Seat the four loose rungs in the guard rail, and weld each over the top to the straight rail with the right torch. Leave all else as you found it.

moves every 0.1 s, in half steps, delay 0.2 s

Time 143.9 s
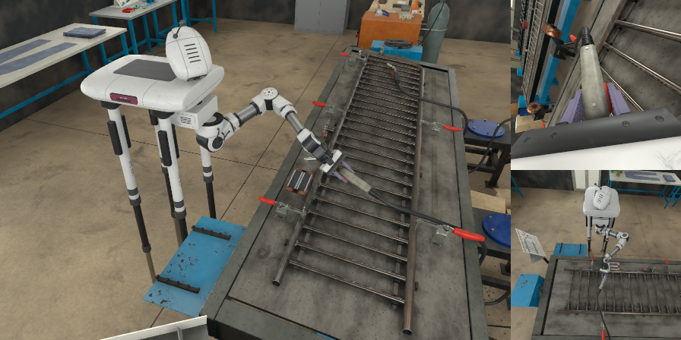C536 R599758595576561477436561453043e511705686

hold
hold
hold
hold
hold
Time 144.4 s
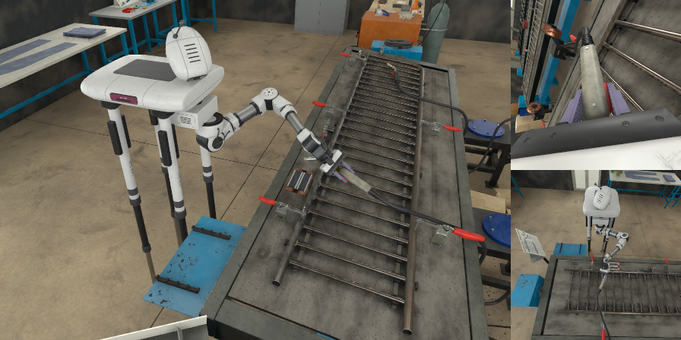C536 R599758595576561477436561453043e511705686

hold
hold
hold
hold
hold
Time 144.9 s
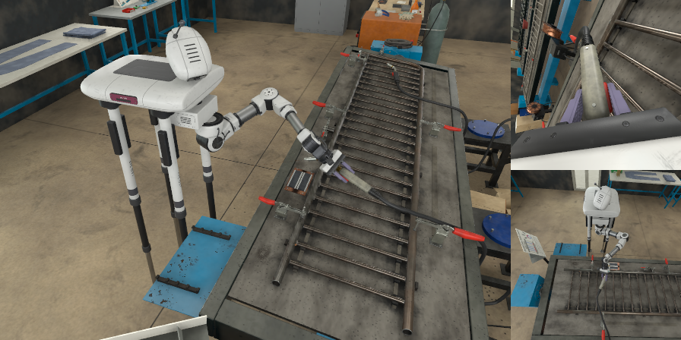C536 R599758595576561477436561453043e511705686

hold
hold
hold
hold
hold
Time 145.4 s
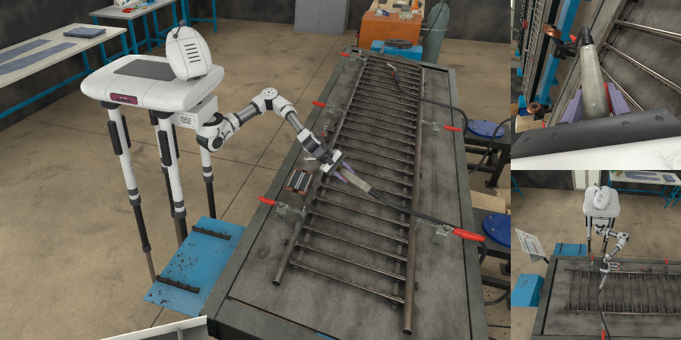C536 R599758595576561477436561453043e511705686

hold
hold
hold
hold
hold
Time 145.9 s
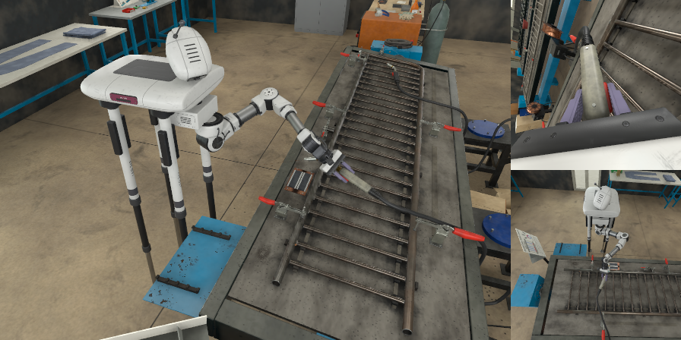C536 R599758595576561477436561453043e511705686

hold
hold
hold
hold
hold
